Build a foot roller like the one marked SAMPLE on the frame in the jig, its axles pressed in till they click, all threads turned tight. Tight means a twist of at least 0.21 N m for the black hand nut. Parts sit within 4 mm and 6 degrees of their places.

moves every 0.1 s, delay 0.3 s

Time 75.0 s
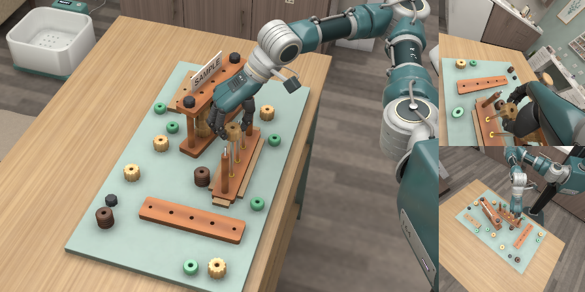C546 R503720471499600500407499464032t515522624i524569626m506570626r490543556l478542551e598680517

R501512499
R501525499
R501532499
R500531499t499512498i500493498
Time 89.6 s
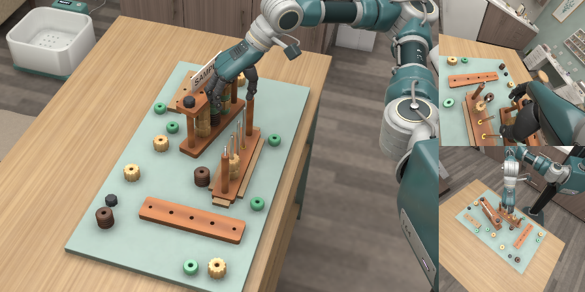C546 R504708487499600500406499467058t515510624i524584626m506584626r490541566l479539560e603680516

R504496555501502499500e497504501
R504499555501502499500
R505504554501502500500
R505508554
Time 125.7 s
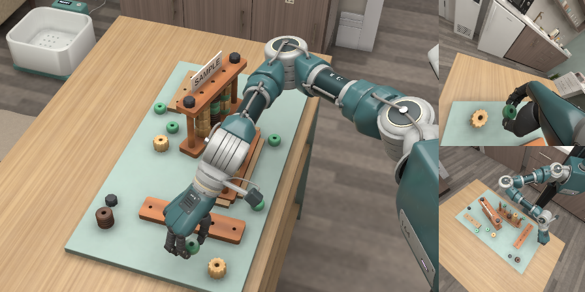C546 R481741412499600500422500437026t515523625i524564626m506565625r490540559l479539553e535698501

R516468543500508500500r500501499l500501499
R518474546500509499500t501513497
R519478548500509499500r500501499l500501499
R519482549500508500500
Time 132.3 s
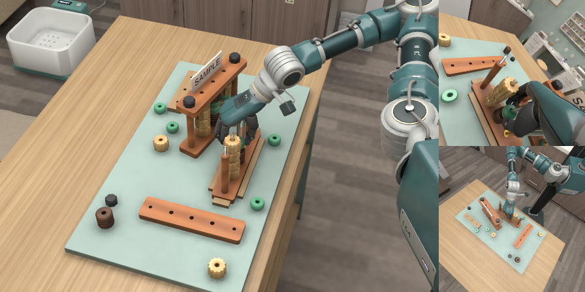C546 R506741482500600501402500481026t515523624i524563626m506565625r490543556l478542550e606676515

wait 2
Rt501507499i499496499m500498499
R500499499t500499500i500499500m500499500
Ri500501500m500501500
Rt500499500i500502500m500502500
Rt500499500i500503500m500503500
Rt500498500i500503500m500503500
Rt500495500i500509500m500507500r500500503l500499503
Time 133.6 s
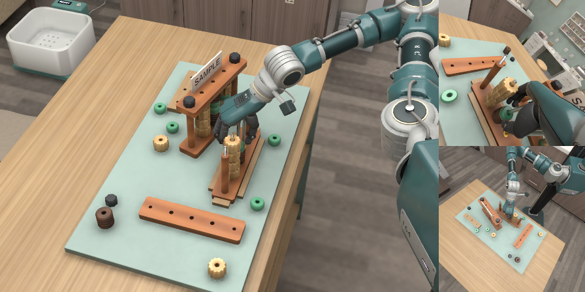C546 R506741482500600501402500481035t515519625i524569626m506570625r490543557l478542551e606676515

R501493499r500501503l500500502
R500489499r500500502
R500488498r500500502
R500490499l501500502
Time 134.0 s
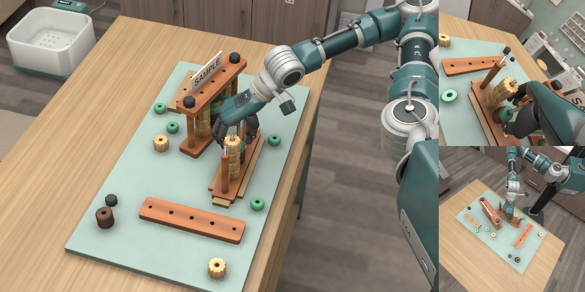C546 R506741482500600501402500481040t515519624i524575626m506574625r490540563l478540556e606676515

Rr500500501
hold
Rl500499501
hold
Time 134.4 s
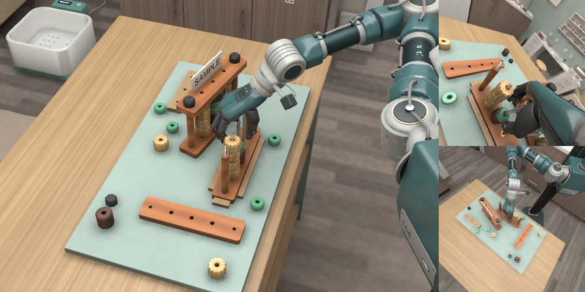C546 R507736482500600501402500481040t515519625i524575626m506574625r490541566l478540558e607676515

R499493500t500495500i499505500m500505501
R497483502t500493500i499506500m500507501
R495471502m500506500
R495461499
R497460493500496500500e493505502
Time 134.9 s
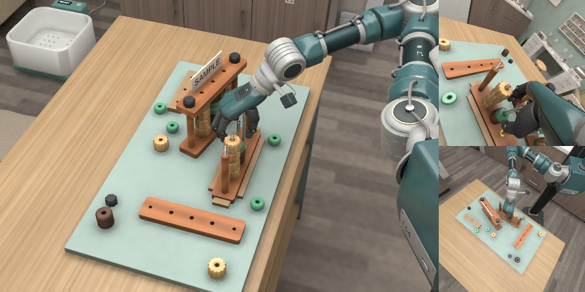C546 R506735482500600501402500481042t515519625i524576626m506575625r490541566l478539560e607676515

R501469485500488500500
R505479480500483500500
R509487476500482500500
R511493473500482500500
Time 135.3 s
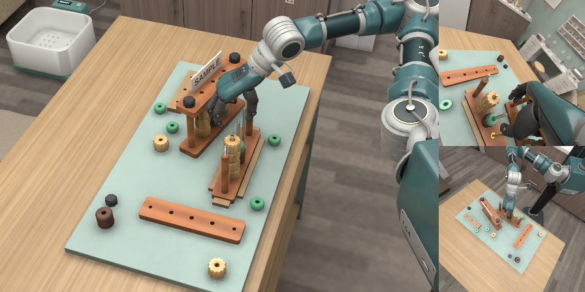C546 R505721482500600501402500479053t515513625i523581626m506581625r490541566l478539560e605677515

R511498472500482499500
R511502472500482499500
R511504472500482500500
R511508473499482500500
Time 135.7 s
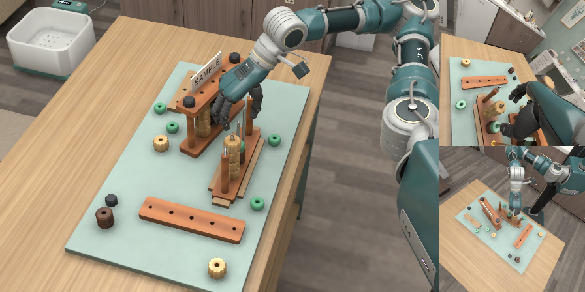C546 R508715473499600501410500456053t515513625i523581626m506581625r490541566l478539560e603678516

R511512475499482500500
R510517477500482500500
R508520480500482500500
R507527482500485500500e492504502
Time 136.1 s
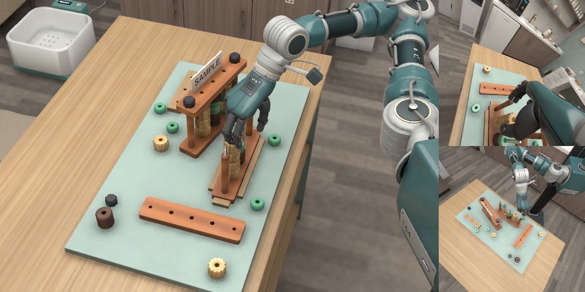C546 R512717462499600501425500434053t515513625i523581626m506581625r490541566l478539560e600679517

R506535484500490500500e492504501
R505540487500495500500
R504542492
R503537495
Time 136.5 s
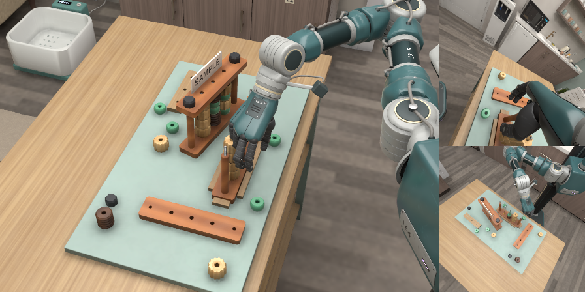C546 R516725454499600501444500417053t515513625i523581626m506581625r490541566l478539560e596680517

R502531497
R501520498
R500509499
R500502499
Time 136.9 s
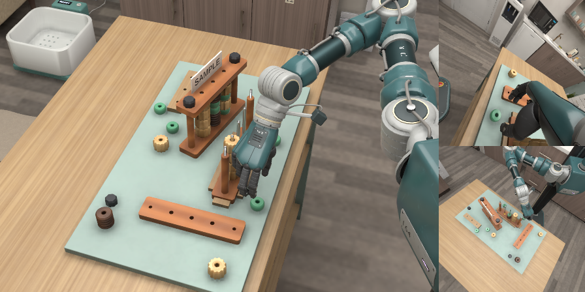C546 R517742450500600501447500415053t515513625i523581626m506581625r490541566l478539560e593680518

hold
hold
hold
R501509499t500507500i500495500m500495500
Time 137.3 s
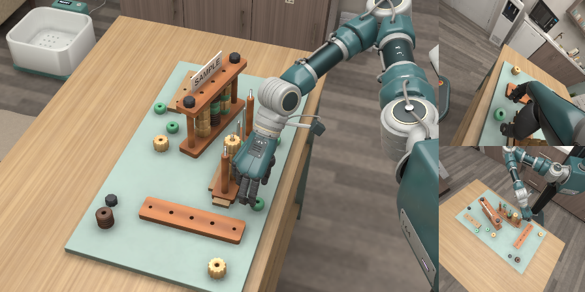C546 R517747450499600501447500415053t515513625i523581626m506581625r490541566l478539560e591679518

R502518499
R502521498500499500500i500495500m500495500
R501518498t500504500i500494500m500495500
R500516499500500500500t500504500i500494500m500495500
R500513499t500504500i500493500m500495500
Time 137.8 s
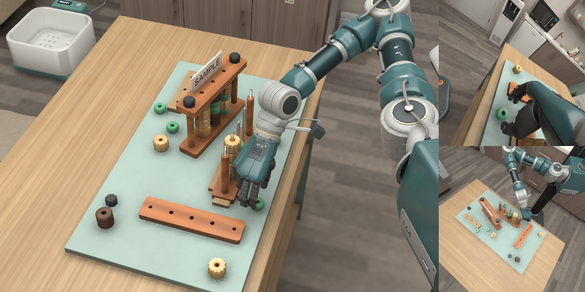C546 R517751450499600501447500415045t515517625i523577626m506577625r490541566l478539560e590679518

R501507499t500504500i500493500m500495500
Rt500501500i500493500m500495500
Rt500499500m500495500
Ri500499499m500495500
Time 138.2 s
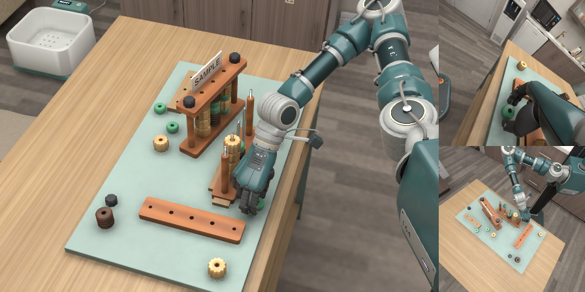C546 R517758450500600500448500415034t515522625i523570626m506571625r490541566l478539560e587680518

Ri500500499m500495500
Rm500498500
Rt500507499i500495499m500499499l500500499
R500498499t500512498i499493499m500497498r500500497l501501498
